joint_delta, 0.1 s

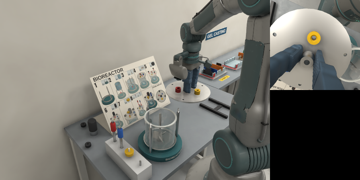R joints 30 0 123 0 57 -34, 356 -188 242, 0 -1 -100, -7 100 -1, 27. Torso joints 149. Base. Camera -100 491 698, 67 -56 -49, -66 -75 -4

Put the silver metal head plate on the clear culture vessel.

R430465510507525623473 B500500500
